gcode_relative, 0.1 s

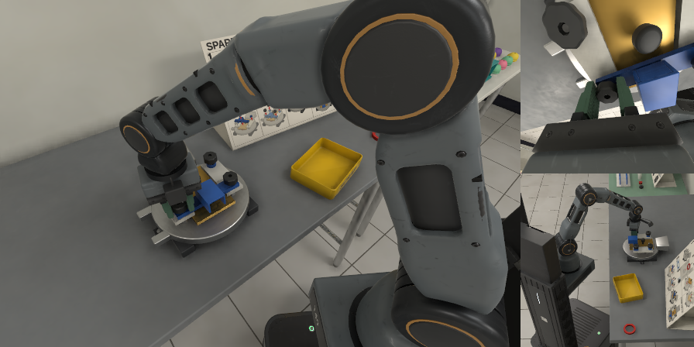R 436 -240 97, 0 0 -100, -94 -34 0, 30. Base. Camera 311 108 529, -8 -70 -71, -100 9 2

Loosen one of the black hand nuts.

G91 G1 X0.0 Y0.0 Z0.0 A0.0 B0.0 C0.0 S45.4
